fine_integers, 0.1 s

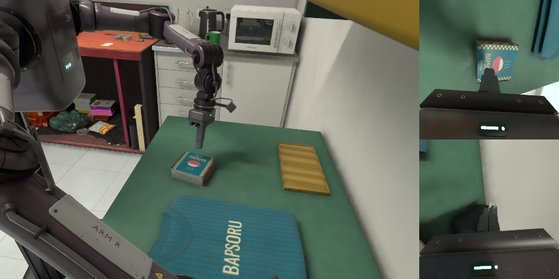R 647 -657 89, 87 -26 -41, 40 -10 91, 0. L 483 -26 88, -13 -23 -96, -47 -84 27, 0. Base. Camera 403 -744 568, 13 83 -53, 99 -13 4
64721,-65712,8929,16682,12619,7937,0,48336,-2584,8841,27836,-7242,-1002,0,0,0,0

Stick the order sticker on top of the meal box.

63557,-65222,10680,16681,12625,7948,0,48262,-2545,8910,27843,-7241,-984,0,-11,-4,-2
